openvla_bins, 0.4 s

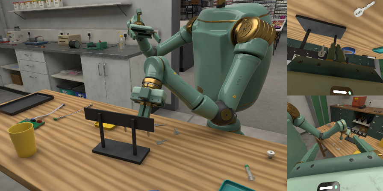R 14 -260 996, 27 57 -78, -94 -2 -35, 110. L -7 94 716, -25 93 -27, 90 13 -41, 6. Camera 436, -4 -93 -35

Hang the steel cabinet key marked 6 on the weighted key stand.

128 128 128 128 128 128 255 126 130 124 128 128 128 0
